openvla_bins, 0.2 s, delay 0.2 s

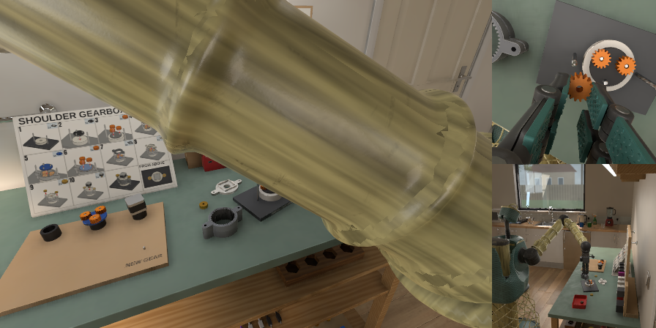R 59 13 634, 3 89 46, 77 -31 55, 20. Camera 1263, -3 -88 -47

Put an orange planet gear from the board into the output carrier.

134 130 133 128 128 128 22
